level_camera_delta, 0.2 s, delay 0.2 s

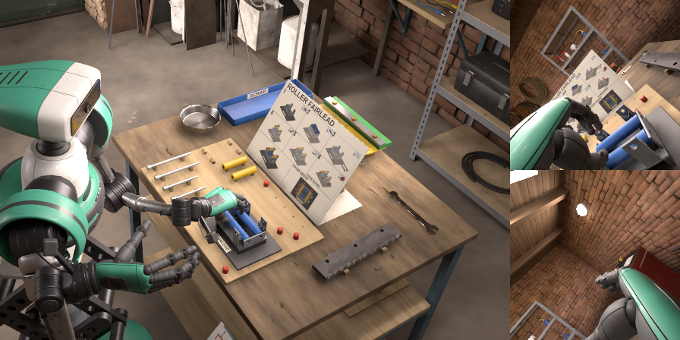R -89 843 756, 61 -12 78, 77 -11 -62, 96, tips 15 -12 123, 21 106 124, 4 106 125, -13 107 122, -28 104 102. L 40 1278 1257, 27 87 42, -73 47 -50, 29, tips 15 -25 124, 24 -69 126, 7 -69 125, -10 -40 63, -22 -40 56. Base. Camera 1417, 5 66 75, 100 -8 0

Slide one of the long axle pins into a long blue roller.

R500500500 L500489500500500500501t500501500i500500500m500500500r500500503l501501503 B500500500
